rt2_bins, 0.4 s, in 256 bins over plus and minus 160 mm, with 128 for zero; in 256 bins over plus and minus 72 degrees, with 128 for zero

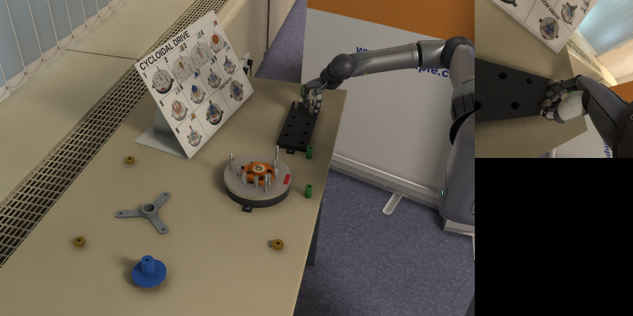R 472 -455 50, 0 0 -100, 76 -65 0, 23, tips 12 21 105, 20 57 105, 6 57 105, -8 34 55. Base. Camera 306 917 903, 22 -76 -61, -96 -28 0

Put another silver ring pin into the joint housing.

0 128 129 127 128 128 128 198 128 133 128 128 125 128 128 125 128 128 128 128 128 128 128
